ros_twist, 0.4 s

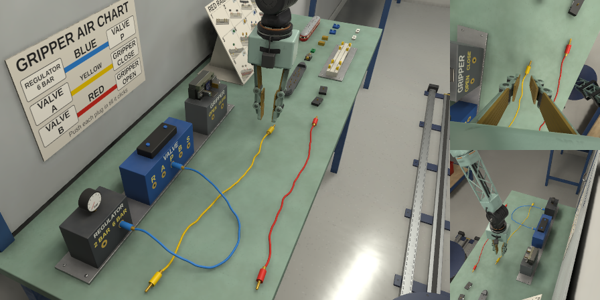R 376 -633 90, 1 2 -100, -71 70 1, 30. Base. Camera 916 181 750, -34 -69 -64, -90 44 0

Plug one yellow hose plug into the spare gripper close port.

twist: {linear: {x: -0.027, y: -0.006, z: -0.058}, angular: {x: -0.01, y: 0.00, z: -0.43}}
gripper: {position: 0.030}
cmd_vel: {linear: {x: 0.000, y: 0.000}, angular: {z: 0.000}}
